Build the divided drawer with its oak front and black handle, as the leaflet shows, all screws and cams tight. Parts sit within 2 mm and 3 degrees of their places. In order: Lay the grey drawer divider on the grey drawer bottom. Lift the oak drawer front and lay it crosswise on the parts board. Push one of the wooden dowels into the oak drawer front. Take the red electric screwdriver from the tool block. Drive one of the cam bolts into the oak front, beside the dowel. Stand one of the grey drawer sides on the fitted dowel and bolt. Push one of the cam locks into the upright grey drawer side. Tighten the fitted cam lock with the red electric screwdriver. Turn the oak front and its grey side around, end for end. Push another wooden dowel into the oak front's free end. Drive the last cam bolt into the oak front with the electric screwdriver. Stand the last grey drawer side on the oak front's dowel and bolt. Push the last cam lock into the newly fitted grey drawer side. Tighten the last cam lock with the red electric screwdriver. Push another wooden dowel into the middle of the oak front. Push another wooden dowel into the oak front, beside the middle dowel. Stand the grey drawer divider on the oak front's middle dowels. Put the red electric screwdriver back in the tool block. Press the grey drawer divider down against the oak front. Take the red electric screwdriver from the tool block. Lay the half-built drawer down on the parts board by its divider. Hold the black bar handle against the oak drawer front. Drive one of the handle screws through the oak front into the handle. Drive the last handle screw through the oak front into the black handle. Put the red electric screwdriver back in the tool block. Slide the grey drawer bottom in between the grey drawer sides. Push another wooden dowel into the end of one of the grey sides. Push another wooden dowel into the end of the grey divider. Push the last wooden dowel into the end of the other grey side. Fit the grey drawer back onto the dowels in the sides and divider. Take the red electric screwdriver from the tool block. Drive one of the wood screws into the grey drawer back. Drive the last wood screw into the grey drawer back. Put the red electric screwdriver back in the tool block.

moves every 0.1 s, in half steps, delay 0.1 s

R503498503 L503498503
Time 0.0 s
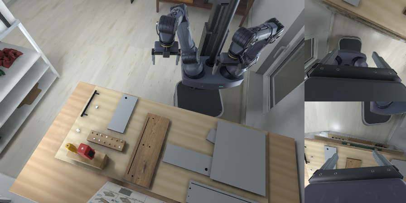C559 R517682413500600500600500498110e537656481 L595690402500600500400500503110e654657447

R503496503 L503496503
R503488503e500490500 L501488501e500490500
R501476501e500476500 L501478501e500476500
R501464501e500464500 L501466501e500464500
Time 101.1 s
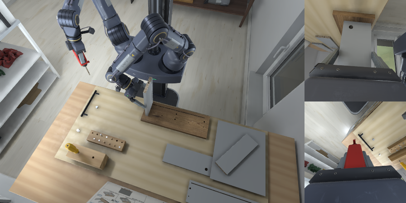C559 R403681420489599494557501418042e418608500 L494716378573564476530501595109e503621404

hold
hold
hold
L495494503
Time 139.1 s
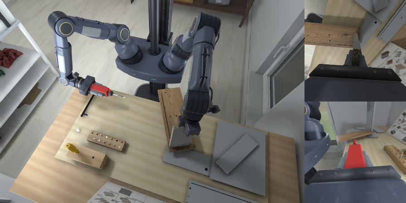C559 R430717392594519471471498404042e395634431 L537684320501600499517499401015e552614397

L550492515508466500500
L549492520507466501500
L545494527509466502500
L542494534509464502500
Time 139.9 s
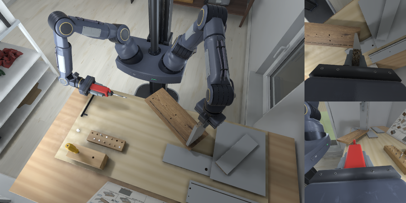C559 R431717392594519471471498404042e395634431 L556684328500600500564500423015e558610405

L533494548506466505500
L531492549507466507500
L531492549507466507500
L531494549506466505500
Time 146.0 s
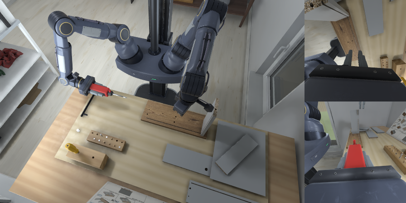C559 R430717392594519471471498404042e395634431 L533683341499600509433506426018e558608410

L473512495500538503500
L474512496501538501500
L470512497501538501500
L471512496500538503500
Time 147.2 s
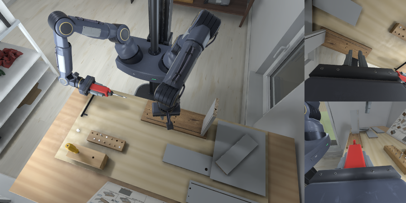C559 R430717392594519471471498404042e395634431 L514692338504599510400504501018e551613398

L474512496501536501500
L483508498501524501500
L494502500
hold
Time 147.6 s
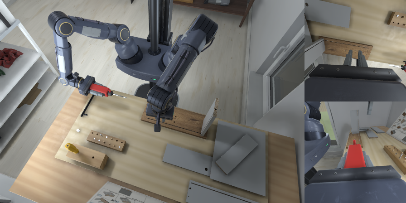C559 R430717392594519471471498404042e395634431 L509694337505599510402503522018e548616395

hold
L490504499500514500500
L479510497500530503500
L470514495500538503500
L471514496500540503500
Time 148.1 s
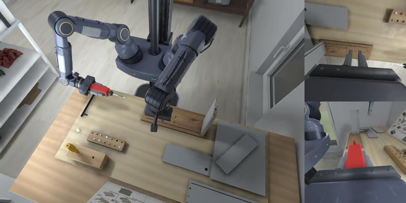C559 R430717392594519471471498404042e395634431 L507695337505599510405502531018e547616393

L470514497501540501500
L471514496501538501500
L471514496500538503500
L471514496500538503500
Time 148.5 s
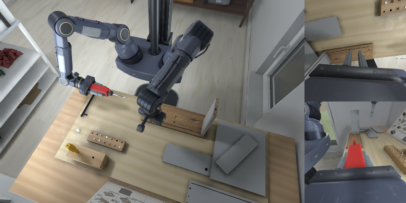C559 R430717392594519471471498404042e395634431 L501698335507599509417500556018e544619390

L471514496500538503500
L471514496500538503500
L471514496500538503500
L473514497501538501500
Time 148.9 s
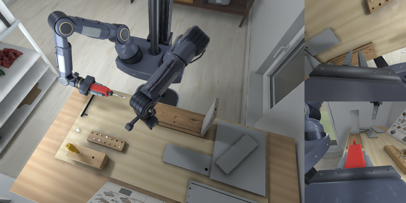C559 R430717392594519471471498404042e395634431 L494701334507599508437498577018e541622387

L471514496501540501500
L471514496500540503500
L471514496500538503500
L473514497500538503500
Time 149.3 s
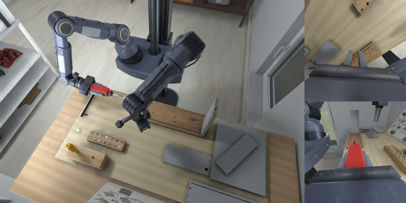C559 R430717392594519471471498404042e395634431 L488705333508599507461497592018e537626383

L473514497500538503500
L471514496500538503500
L471514496500538503500
L473514497500538503500
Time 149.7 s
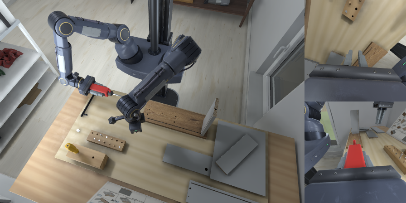C559 R430717392594519471471498404042e395634431 L482708332508600505488496599018e533630381

L472514499500540503500
L473514497500538503500
L471514496501538501500e483530483
L471514496501538501500
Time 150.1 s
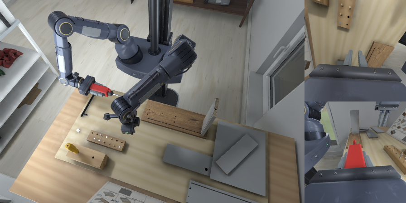C559 R430717392594519471471498404042e395634431 L476711332508600504515495599018e530633378

L473516497500540503500
L473514497500538503500
L472512499500538503500
L473514497500538503500
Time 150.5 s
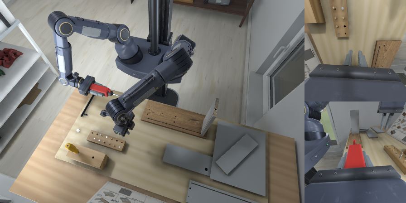C559 R430717392594519471471498404042e395634431 L469714331507600502542495590018e526638376

L474514499500538503500
L474514499500538503500
L474514499500538503500
L474514499500538503500
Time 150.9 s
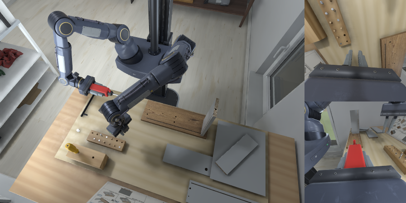C559 R430717392594519471471498404042e395634431 L463717330506600501566495575018e522643374

L474514499500538503500
L474514499500538503500
L477514498500538503500
L479514500500538503500
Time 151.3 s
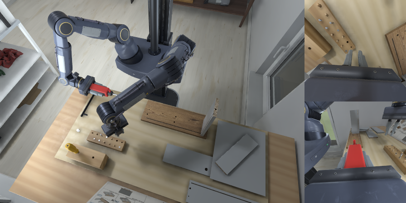C559 R430717392594519471471498404042e395634431 L457721330505600500584496554018e518647373

L479514500500538503500
L477512498500538503500
L477512498500538503500
L479514500500538503500
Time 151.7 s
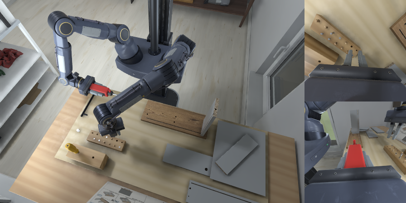C559 R430717392594519471471498404042e395634431 L452724329503600500596497529018e515651373

L482514500500538503500
L482514500500540503500
L483514501500540503500
L483512501500538503500
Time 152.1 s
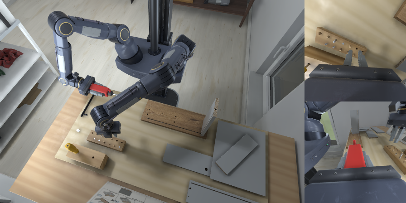C559 R430717392594519471471498404042e395634431 L447727329502600500600498501018e511655373

L486514501500536503500
L489518501499532501500
L493528502500522500500
L499532501500510500500
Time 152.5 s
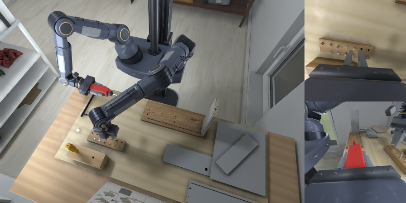C559 R430717392594519471471498404042e395634431 L444731329500600500597500475018e508659373

L501524501
hold
hold
hold
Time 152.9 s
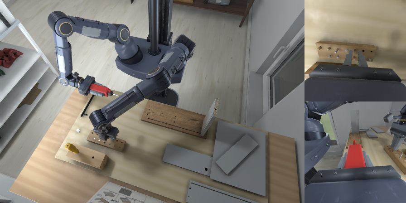C559 R430717392594519471471498404042e395634431 L443736329500600500595500470018e507662372

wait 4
L501508501
L501516501
L501524501
L503522500
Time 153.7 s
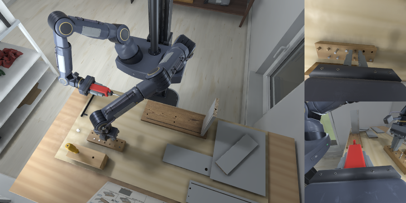C559 R430717392594519471471498404042e395634431 L443737329500600500596500470018e507663372

L504514501
hold
L503498503
hold
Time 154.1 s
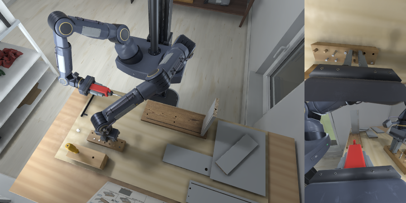C559 R430717392594519471471498404042e395634431 L443740329500600500596500470018e507664372

L501498501500500500482
hold
hold
hold
hold
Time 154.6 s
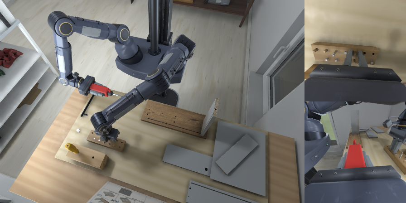C559 R430717392594519471471498404042e395634431 L443740329500600500596500470018e507664372

hold
hold
hold
hold
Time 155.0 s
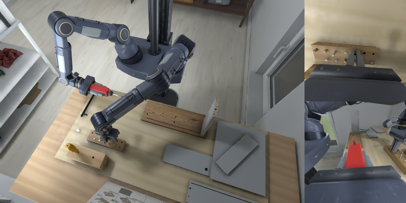C559 R430717392594519471471498404042e395634431 L443740329500600500596500470006e507664372

L503476503
L504456504
L510450509
L522460520e534470495
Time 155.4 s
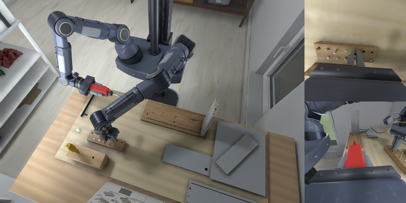C559 R430717392594519471471498404042e395634431 L443736329500600500596500470006e507662372

L546476538
L567490557
L579498570
L584500574
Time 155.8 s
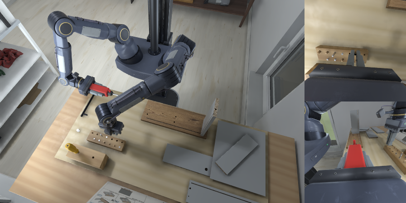C559 R430717392594519471471498404042e395634431 L452731336500600499596500470006e519652371

L585502576
L582502573
L582502573
L581502572
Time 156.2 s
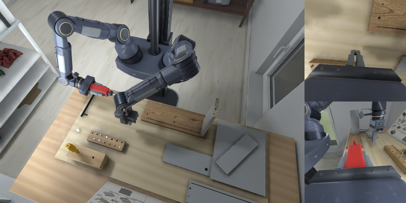C559 R430717392594519471471498404042e395634431 L469731350500600499596500471006e537640373

L582504570
L579504568
L561510555
L545518540
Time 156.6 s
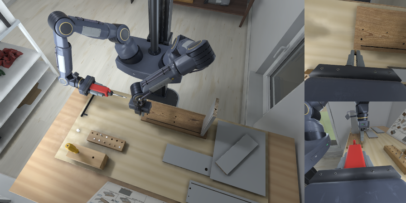C559 R430717392594519471471498404042e395634431 L486732364500600499596500471006e549630379

L522526520
L509530508
L502520504
hold
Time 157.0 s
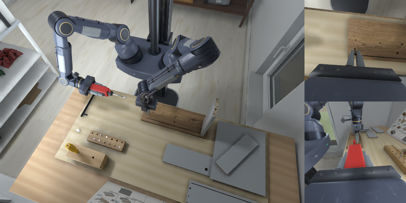C559 R430717392594519471471498404042e395634431 L491737369500600500596500470006e552630380

hold
hold
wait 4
L500502500
L499504499
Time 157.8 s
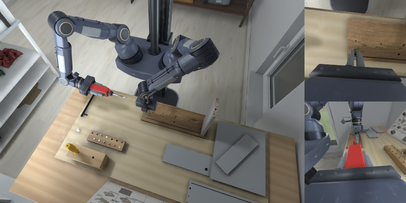C559 R430717392594519471471498404042e395634431 L492738369500600500596500470006e551630380

hold
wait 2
L501502501
L501506501
L503508503
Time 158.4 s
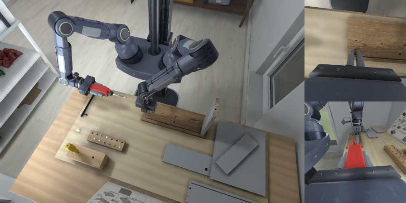C559 R430717392594519471471498404042e395634431 L491739369500600500596500470006e551631379

L503506503
L501504501
L501502501
hold
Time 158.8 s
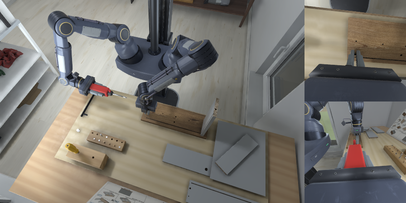C559 R430717392594519471471498404042e395634431 L491741369500600500596500470006e550632379

hold
L501498501500500500512
hold
hold
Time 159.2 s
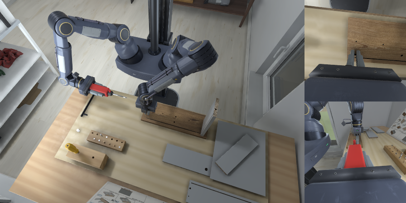C559 R430717392594519471471498404042e395634431 L491741369500600500596500471006e550632379

hold
hold
hold
hold
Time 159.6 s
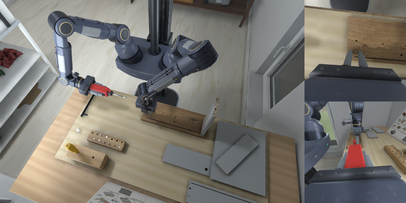C559 R430717392594519471471498404042e395634431 L491741369500600500596500471018e550632379

hold
L501490501
L503482503
L503476503
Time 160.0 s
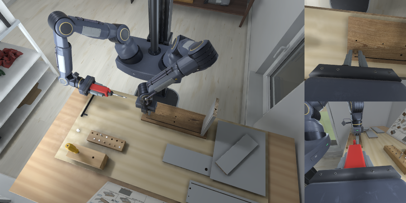C559 R430717392594519471471498404042e395634431 L491740369500600500596500471018e551631379

L503478503
L501486501
hold
hold
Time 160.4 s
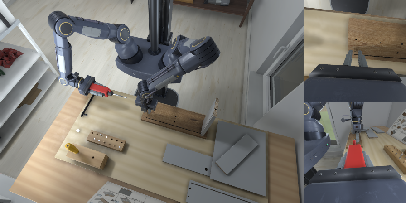C559 R430717392594519471471498404042e395634431 L491736369500600500596500470018e552629381

hold
L501498501500500500482
hold
hold
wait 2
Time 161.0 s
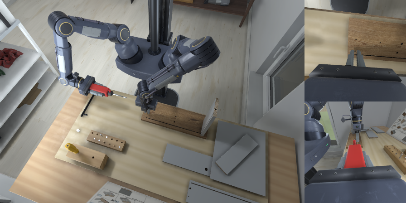C559 R430717392594519471471498404042e395634431 L491736369500600500596500471001e552629381

hold
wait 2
L500504503
L501510501
L503514503
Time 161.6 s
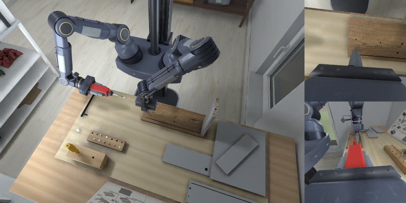C559 R430717392594519471471498404042e395634431 L491737369500600500596500470000e552629381

L503512503
L501512501
L503516500499500499500
L503520500
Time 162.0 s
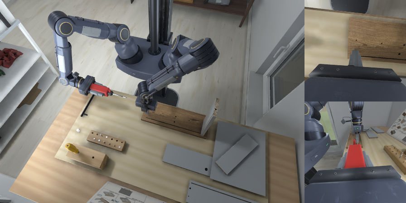C559 R430717392594519471471498404042e395634431 L491738369500600500596500470000e551630380

L503520503
L503520503
L503516503
hold
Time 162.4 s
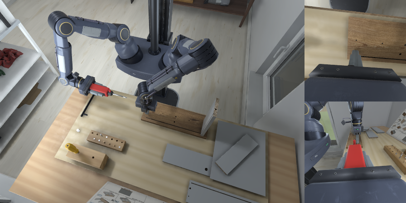C559 R430717392594519471471498404042e395634431 L491739369500600499596499470000e550631379

hold
hold
hold
R502494494502500504500 L504496501e507504498
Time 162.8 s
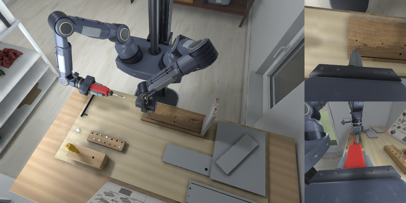C559 R430717392594519471471498404042e395634431 L491739369500600499596499470000e550631379

R503490484503500511500 L507478501
R504484471505500521500 L503460500
R504480463509500529500 L502454504
R504476453509500535500 L500468503
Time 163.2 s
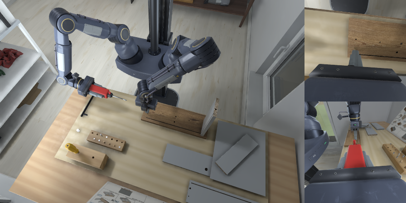C559 R430716387591529472472499404042e399630432 L491734369501600500596499470000e552629381

R504476450509500535500
R504474447509500538500
R501474450509500538500 L501500501
R503472449509502538500
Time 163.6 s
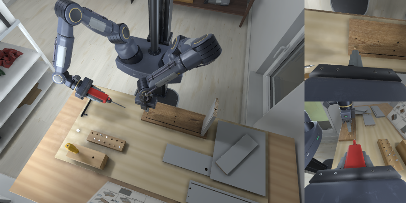C559 R431711377581554476472499404042e409621434 L491732369501600500596499470000e553628382

R501474450511502536500
R500474449509500538500
R499474451509500538500
R500472449509500538500
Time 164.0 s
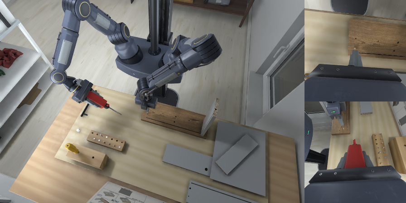C559 R430706366563576481472499404042e420615434 L491732369501600500596499470000e554628382

R500472452509500535500
R500472452509500535500
R499472451509502538500
R499470451509502538500
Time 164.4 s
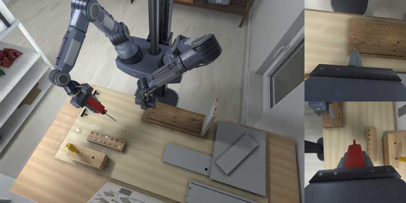C559 R430701355541590488472500404042e430614430 L491732369501600500596499470000e554628382

R499468451509500538500
R497470452511500536500
R499470453511500536500
R497470452511500536500
